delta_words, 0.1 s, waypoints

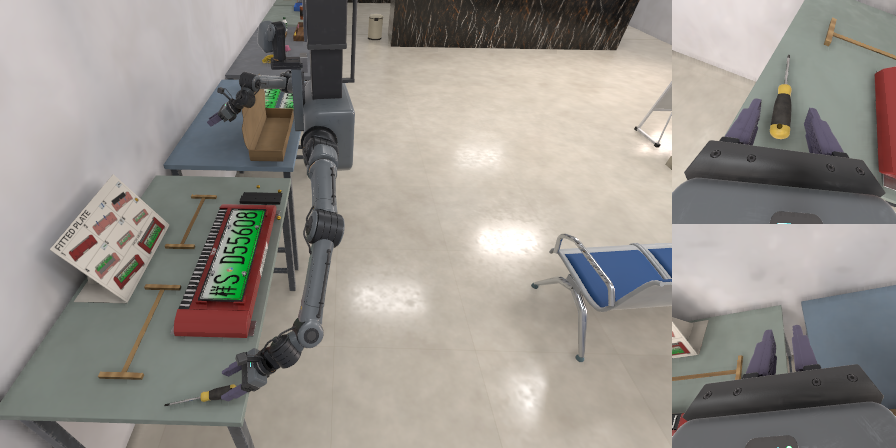R -580 814 1674, -85 53 1, 1 0 100, 26. L -295 1044 513, -80 57 -16, -20 0 98, 62. Base. Camera 1100, 1 66 76, 100 -1 0

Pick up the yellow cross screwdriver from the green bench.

R right 0 tipaway 0 L left 5 down 5 near 1 tipaway 0 close 4 B500500500
